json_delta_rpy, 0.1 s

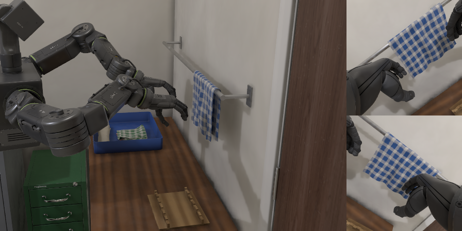R 503 -300 334, 45 4 -89, 88 -20 43, 44, tips 13 11 104, 18 68 105, 3 68 105, -11 69 103, -23 70 92. L 543 -129 334, 38 -25 -89, -87 23 -43, 43, tips 13 -12 104, 18 -67 105, 4 -68 105, -11 -67 102, -23 -69 92. Base. Camera -5 -1434 781, 38 86 -33, 92 -40 2

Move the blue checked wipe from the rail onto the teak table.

{"right": {"position": {"x": 0.1, "y": -10.3, "z": 3.7}, "rotation": {"roll": -0.3, "pitch": -0.8, "yaw": 0.1}}, "left": {"position": {"x": -0.5, "y": -9.1, "z": 3.8}, "rotation": {"roll": -0.5, "pitch": -0.9, "yaw": 0.3}, "grip": 0.54}}
